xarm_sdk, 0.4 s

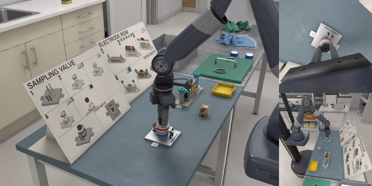R 471 91 74, 0 0 -100, -72 69 0, 28. Base. Camera 73 940 666, 45 -77 -46, -87 -50 -2
arm.set_servo_cartesian([471.0, 91.0, 74.3, 179.9, -0.2, -133.6])
arm.set_gripper_position(218)
base.move(0.0, 0.0, 0.0)

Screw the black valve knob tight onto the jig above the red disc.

arm.set_servo_cartesian([471.4, 91.6, 72.8, 180.0, -0.2, -154.5])
arm.set_gripper_position(125)
